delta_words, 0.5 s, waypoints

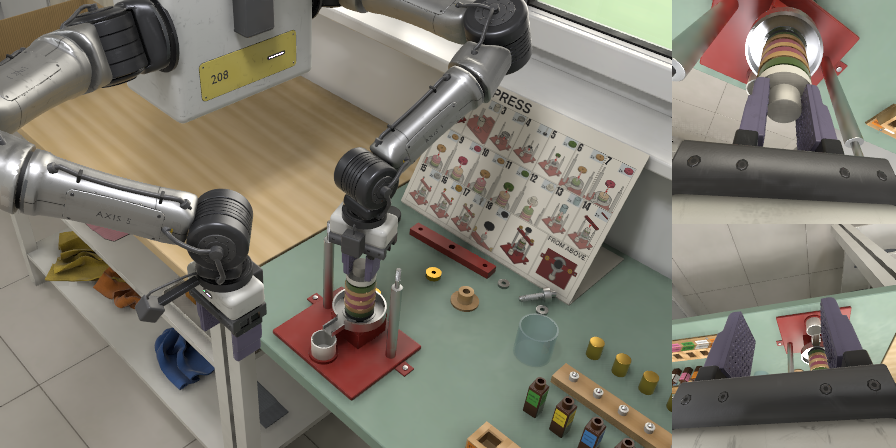R -124 748 700, 0 100 0, -68 0 73, 60. L 58 835 930, 0 100 0, 89 0 -45, 27. Base. Camera 994, 1 63 78, 100 -2 0

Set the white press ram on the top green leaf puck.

R right 0 L right 1 down 4 tipaway 0 open 40 B500500500
